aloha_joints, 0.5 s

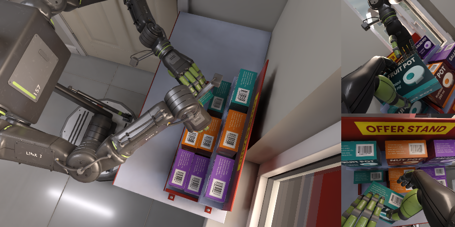R joints 80 -1 -54 56 59 -98 86, 576 67 237, -33 52 -79, 73 -39 -56, 76, tips 15 2 124, 21 93 126, 4 93 125, -13 93 122, -28 94 107. L joints 37 55 -47 120 15 -28 42, 537 138 206, 62 -31 -72, -58 44 -68, 90, tips 15 5 124, 21 -100 125, 4 -100 126, -12 -100 122, -27 -96 107. Torso joints 431. Base. Camera 634 -223 1030, -15 30 -94, 95 31 -6
[0.638, 0.962, -0.828, 2.092, 0.269, -0.481, 0.741, 0.94, 0.015, 0.005, 0.124, 0.021, -0.100, 0.125, 0.004, -0.100, 0.126, -0.012, -0.100, 0.122, -0.027, -0.096, 0.107, 1.392, -0.015, -0.943, 0.985, 1.028, -1.708, 1.505, 0.79, 0.015, 0.002, 0.124, 0.021, 0.093, 0.126, 0.004, 0.093, 0.125, -0.013, 0.093, 0.122, -0.028, 0.094, 0.107, 0.431, 0.000, 0.000, 0.000]

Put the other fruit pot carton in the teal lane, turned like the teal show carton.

[0.638, 0.962, -0.827, 2.093, 0.269, -0.481, 0.742, 0.79, 0.015, -0.011, 0.126, 0.020, -0.091, 0.127, 0.004, -0.097, 0.125, -0.012, -0.096, 0.123, -0.027, -0.096, 0.107, 1.279, -0.005, -0.973, 1.144, 0.985, -1.688, 1.615, 0.70, 0.015, 0.010, 0.124, 0.021, 0.088, 0.126, 0.004, 0.085, 0.125, -0.013, 0.086, 0.122, -0.027, 0.087, 0.109, 0.431, 0.000, 0.000, 0.000]
